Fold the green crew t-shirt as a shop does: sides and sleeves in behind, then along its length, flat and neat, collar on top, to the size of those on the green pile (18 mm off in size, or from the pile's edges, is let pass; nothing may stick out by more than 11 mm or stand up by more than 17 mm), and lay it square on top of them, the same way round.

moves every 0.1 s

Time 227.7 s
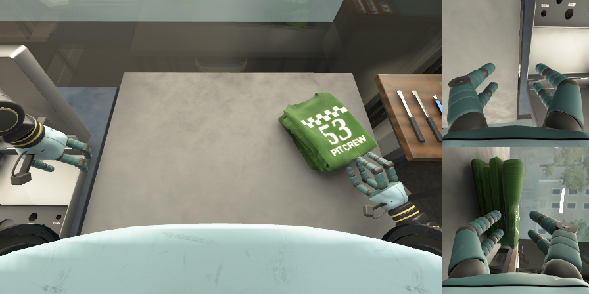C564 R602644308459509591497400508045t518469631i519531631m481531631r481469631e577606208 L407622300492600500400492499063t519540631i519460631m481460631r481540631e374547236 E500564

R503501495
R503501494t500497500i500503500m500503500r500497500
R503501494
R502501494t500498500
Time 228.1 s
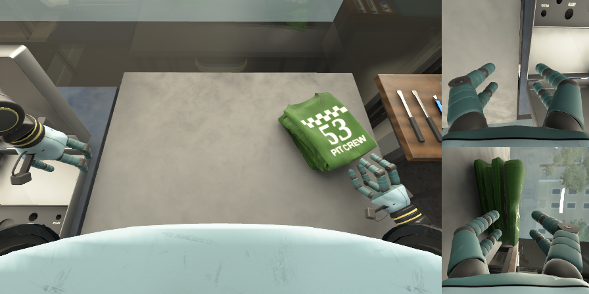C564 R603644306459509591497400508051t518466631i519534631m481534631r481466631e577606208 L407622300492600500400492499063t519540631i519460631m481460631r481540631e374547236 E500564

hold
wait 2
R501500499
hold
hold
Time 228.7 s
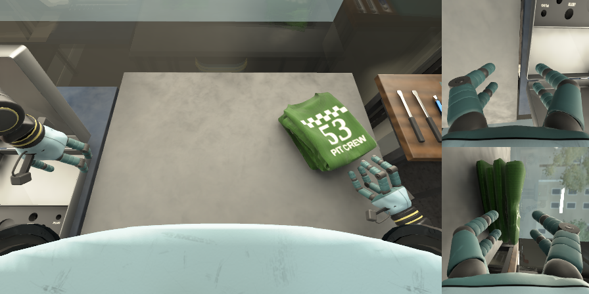C564 R603644305459509591497400508053t518465631i519534631m481534631r481466631e577606208 L407622300492600500400492499063t519540631i519460631m481460631r481540631e374547236 E500564

R500500500
R498499502500501500500
R497499503500502500500
R496498504500503500500
R496498504500503500500
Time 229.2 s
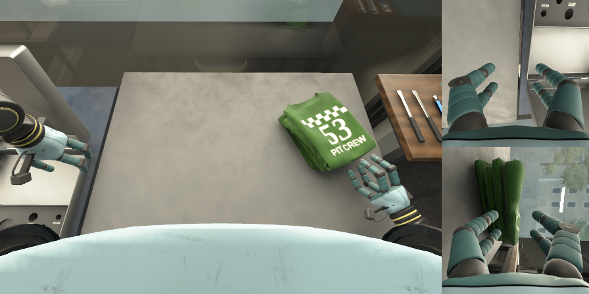C564 R603644306461509592497400508053t518465631i519534631m481534631r481466631e576606207 L407622300491600500400491499063t519540631i519460631m481460631r481540631e374547237 E500564

R496498504500503500500
R497499504500503500500
R497499504
R498500504500502500500
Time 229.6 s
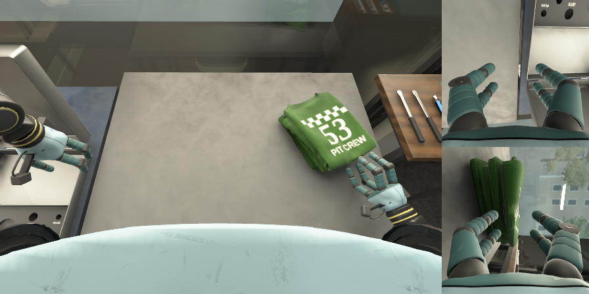C564 R601643308464509593497400508053t518465631i519534631m481534631r481466631e574606207 L407622300492600500400492499063t519540631i519460631m481460631r481540631e374547237 E500564

R498500504
R498500504
R498500504
R498500504
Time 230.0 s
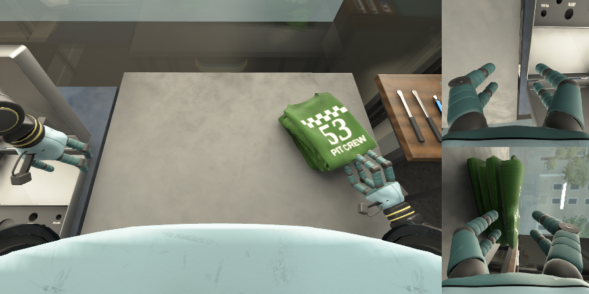C564 R601643309465509593497400508053t518465631i519534631m481534631r481466631e573606207 L407622300492600500400492499063t519540631i519460631m481460631r481540631e374547237 E500564

R499500504
R499500503
R499500503
R498500504
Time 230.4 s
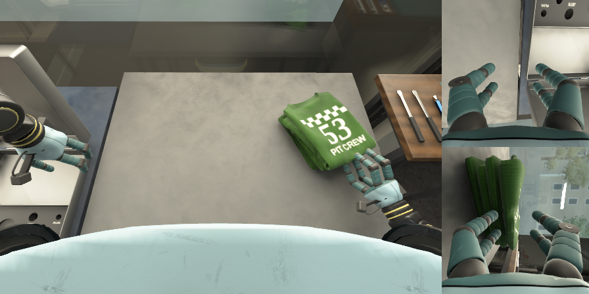C564 R600643310465509593497400508053t518465631i519534631m481534631r481466631e573607208 L407622300492600500400492499063t519540631i519460631m481460631r481540631e374547237 E500564

R498499504
R498499504
R499500503
R499500503
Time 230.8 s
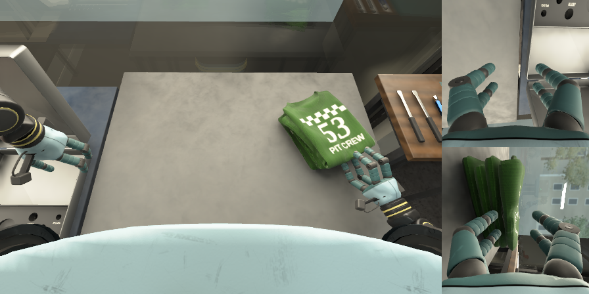C564 R599643312465509593497400508053t518465631i519534631m481534631r481466631e573607208 L407622300492600500400492499063t519540631i519460631m481460631r481540631e374547236 E500564

R499500503
R499500503
R499500503
hold
